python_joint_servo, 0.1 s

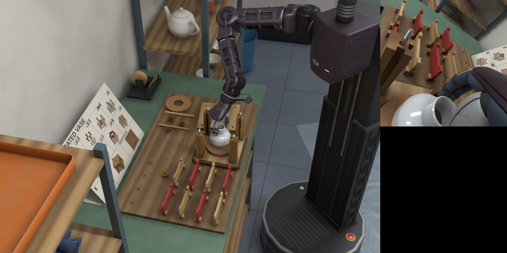R joints 83 52 -124 115 20 -45 87, 460 -161 144, 0 0 -100, 97 25 0, 48, tips 12 9 105, 20 70 106, 5 70 105, -8 34 55, -18 32 49. Torso joints 825. Base. Camera 1241 1072 1468, -34 -66 -67, -87 49 -4
arm.servo_j([1.447, 0.899, -2.165, 2.003, 0.357, -0.786, 1.515])
arm.gripper.move(0.048)
arm.move_thumb(0.012, 0.009, 0.105)
arm.move_index(0.020, 0.070, 0.106)
arm.move_middle(0.005, 0.070, 0.105)
arm.move_ring(-0.008, 0.034, 0.055)
arm.move_little(-0.018, 0.032, 0.049)
torso.move(0.825)
base.move(0.000, 0.000, 0.000)

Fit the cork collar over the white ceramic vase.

arm.servo_j([1.514, 0.925, -2.166, 2.057, 0.428, -0.809, 1.472])
arm.move_index(0.020, 0.071, 0.106)
arm.move_little(-0.018, 0.033, 0.050)
